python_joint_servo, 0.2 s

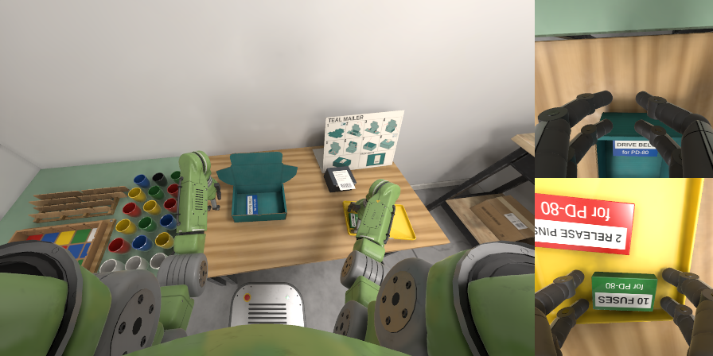R joints 31 -14 56 51 142 114 -63, 427 -408 20, -1 0 -100, -100 10 1, 85, tips 19 -51 147, 18 50 147, -18 51 147, -18 -50 147. L joints 5 -22 69 62 126 140 -55, 465 228 126, 0 0 -100, 100 6 0, 24, tips 19 20 147, 18 -20 146, -18 -20 147, -18 21 147. Torso joints 771. Base. Head 0 54. Camera 106 -1 807, 58 0 -81, 0 -100 0
right.servo_j([0.546, -0.242, 0.970, 0.895, 2.484, 1.992, -1.105])
right.gripper.move(0.085)
right.move_thumb(0.019, -0.051, 0.147)
right.move_index(0.018, 0.050, 0.147)
right.move_middle(-0.018, 0.051, 0.147)
right.move_ring(-0.018, -0.050, 0.147)
left.servo_j([0.079, -0.387, 1.204, 1.087, 2.197, 2.444, -0.967])
left.gripper.move(0.024)
left.move_thumb(0.019, 0.020, 0.147)
left.move_index(0.018, -0.020, 0.146)
left.move_middle(-0.018, -0.020, 0.147)
left.move_ring(-0.018, 0.021, 0.147)
torso.move(0.771)
base.move(0.000, 0.000, 0.000)
head.move(0.002, 0.949)

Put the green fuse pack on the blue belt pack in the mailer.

right.servo_j([0.547, -0.241, 0.963, 0.896, 2.490, 1.981, -1.101])
left.servo_j([0.079, -0.386, 1.203, 1.086, 2.196, 2.444, -0.967])
left.gripper.move(0.025)
left.move_middle(-0.018, -0.021, 0.147)
